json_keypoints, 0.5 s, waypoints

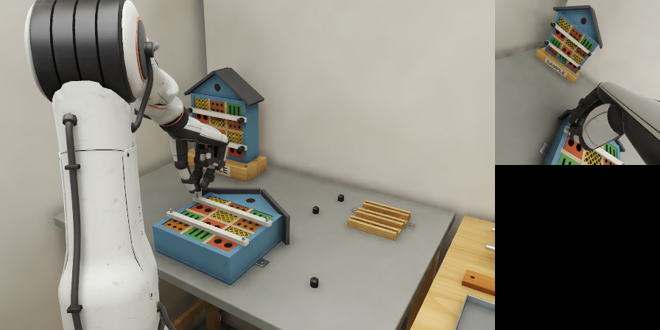R 479 419 939, 0 0 -100, 98 20 0, 6, tips 21 50 176, 34 75 178, 9 78 177, -14 61 80, -31 60 72. Base. Camera -73 -354 1384, 63 67 -39, 73 -69 -2
{"arm": {"points": [478.6, 418.5, 1059.3, 466.2, 416.5, 939.3, 491.3, 421.5, 939.4], "thumb": [21.1, 49.8, 176.2], "index": [34.4, 75.5, 178.4], "middle": [9.1, 77.9, 177.4], "ring": [-14.1, 60.7, 79.5], "little": [-31.4, 59.8, 72.4]}, "base": [0.0, 0.0, 0.000]}

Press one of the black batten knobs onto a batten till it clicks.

{"arm": {"points": [476.1, 418.7, 1057.5, 466.1, 417.3, 937.5, 485.6, 421.4, 937.5], "thumb": [24.1, 74.4, 168.2], "index": [30.4, 61.9, 173.4], "middle": [8.1, 67.4, 172.4], "ring": [-14.3, 61.1, 79.2], "little": [-30.9, 59.8, 72.6]}, "base": [0.1, 0.0, 0.000]}
